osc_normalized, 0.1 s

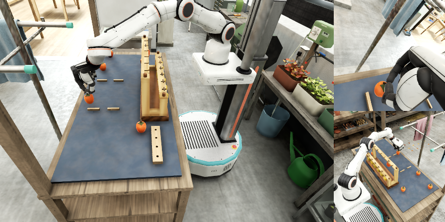R 808 255 906, 0 1 -100, 68 -73 0, 0, tips 25 55 155, 27 75 157, 10 62 91, -14 58 81, -31 59 74. Base. Camera 564 1107 1484, -15 -75 -64, -99 14 6

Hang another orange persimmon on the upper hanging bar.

[-0.003, -0.004, 0.006, 0.000, 0.000, 0.000, 1.00, 0.000, 0.000, 0.000, 0.000, 0.000, 0.000, 0.000, 0.000, 0.000, 0.000, 0.000, 0.000, 0.000, 0.000, 0.000, 0.000, 0.000, 0.000]
